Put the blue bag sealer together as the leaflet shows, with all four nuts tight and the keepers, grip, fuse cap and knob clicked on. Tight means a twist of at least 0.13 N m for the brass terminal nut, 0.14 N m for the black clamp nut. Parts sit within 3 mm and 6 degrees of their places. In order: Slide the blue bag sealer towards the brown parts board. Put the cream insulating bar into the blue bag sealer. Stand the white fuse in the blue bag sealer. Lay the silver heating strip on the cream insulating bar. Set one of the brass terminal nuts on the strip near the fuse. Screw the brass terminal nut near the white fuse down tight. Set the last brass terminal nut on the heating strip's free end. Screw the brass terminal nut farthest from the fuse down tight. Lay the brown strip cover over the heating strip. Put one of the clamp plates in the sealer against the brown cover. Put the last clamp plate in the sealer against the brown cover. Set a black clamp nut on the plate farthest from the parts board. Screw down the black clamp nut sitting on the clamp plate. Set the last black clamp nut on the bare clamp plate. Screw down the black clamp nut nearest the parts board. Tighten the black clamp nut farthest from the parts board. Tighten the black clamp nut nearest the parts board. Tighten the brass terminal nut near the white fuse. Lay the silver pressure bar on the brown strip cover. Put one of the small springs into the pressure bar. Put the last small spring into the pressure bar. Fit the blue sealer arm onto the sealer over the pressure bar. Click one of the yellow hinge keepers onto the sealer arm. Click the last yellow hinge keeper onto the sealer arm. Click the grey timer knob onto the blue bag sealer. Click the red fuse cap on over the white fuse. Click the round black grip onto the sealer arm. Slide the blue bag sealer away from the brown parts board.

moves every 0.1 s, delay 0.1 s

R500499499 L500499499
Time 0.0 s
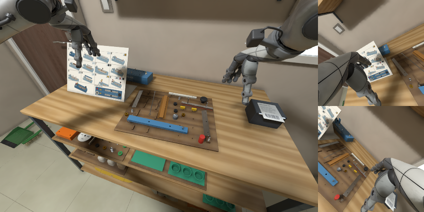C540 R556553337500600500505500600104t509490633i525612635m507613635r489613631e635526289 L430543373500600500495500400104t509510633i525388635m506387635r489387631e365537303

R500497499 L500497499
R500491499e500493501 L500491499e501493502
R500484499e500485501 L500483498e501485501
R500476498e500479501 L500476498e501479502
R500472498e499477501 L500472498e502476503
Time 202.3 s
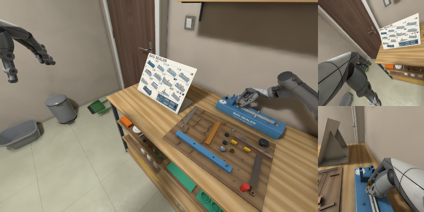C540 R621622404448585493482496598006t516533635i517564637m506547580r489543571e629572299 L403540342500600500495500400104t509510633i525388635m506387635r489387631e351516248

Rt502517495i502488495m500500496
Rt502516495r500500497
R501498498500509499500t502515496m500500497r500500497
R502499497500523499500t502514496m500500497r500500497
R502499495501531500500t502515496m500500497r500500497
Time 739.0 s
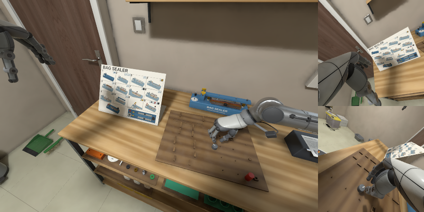C540 R566626339496600501401496515016t516535634i526567635m507567635r489543571e647557272 L403540342500600500495500400104t509510633i525388635m506387635r489387631e351516248

hold
R500499499
hold
hold
R499499499
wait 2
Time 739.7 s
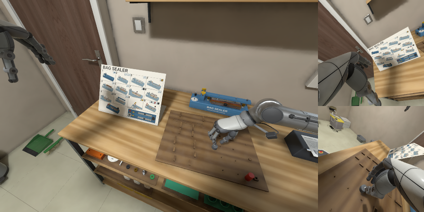C540 R566626339496600501401496514016t516535634i526567635m507567635r489543571e647557272 L403540342500600500495500400104t509510633i525388635m506387635r489387631e351516248

Rt500499500i500501500m500501500
R499503500t499495500i500504500m500505500
R498508500t499492500i500507500m500508500
R498512500t499492500i500508500m500508500e498505505
R499513500
R500513500
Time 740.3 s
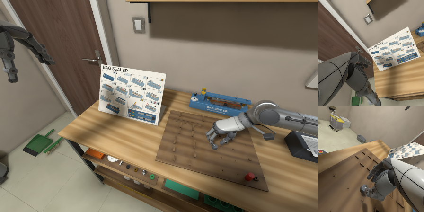C540 R565629339496600500401496514030t515527634i526574635m507574635r489543571e647559273 L403540342500600500495500400104t509510633i525388635m506387635r489387631e351516248

R500513499
R500512499
R500510499
R501505499
hold
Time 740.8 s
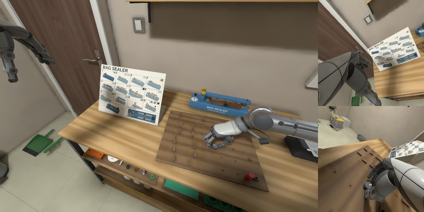C540 R565635339496600500401496514035t514525634i526576635m507576635r489543571e646562274 L403539342500600500495500400104t509510633i525388635m506387635r489387631e351516248

R500499499
hold
Rt500502500i500499500m500499500
Rt501505500i500495500m500496500
Rt501505500
Rt501505500i500495500m500496500
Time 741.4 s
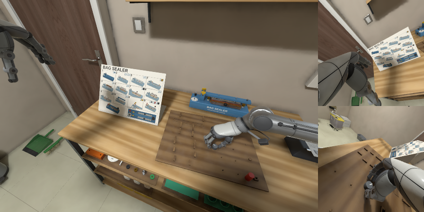C540 R565636339496600501401496514029t515528634i526573635m507574635r489543571e646563274 L403539342500600500495500400104t509510633i525388635m506387635r489387631e351516248

Rt501504500i500495500m500496500
Ri500495500m500496500
Rt500501500i500498500m500496500
Rt500499500i499500500m500496501
Rm500496501
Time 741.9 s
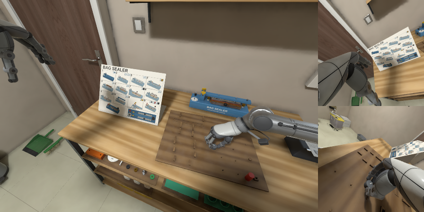C540 R565636339496600501401496514021t515532634i526569636m507569635r489543571e646563274 L403539342500600500495500400104t509510633i525388635m506387635r489387631e351516248

Rt501511497i499494498m500497498r500500499
Rt502521494i499490497m500494496r500500497
Rt502519495r500500497
Rt502519494i499490497m500493497r500500497
R500496499t502519494i498489497r500500497
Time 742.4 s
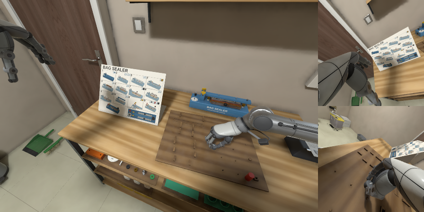C540 R565636339496600501401496514017t516534634i526568635m507567635r489544569e646563274 L403539342500600500495500400104t509510633i525388635m506387635r489387631e351516248

R500491499t502520493i498488496m499491496r500500497
R500486499t502520493r500500497
R500483499t502521493i498488496r500501497
R500484499t502521493r500501497
R500488499t502522492i498487496
